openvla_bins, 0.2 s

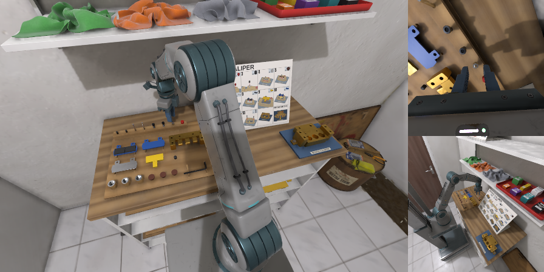R -152 -90 784, 0 66 75, 25 -73 64, 28. Base. Head -15 49. Camera 611, 0 -66 -75

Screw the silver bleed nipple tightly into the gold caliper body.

130 137 136 128 130 131 65 128 128 128 128 128
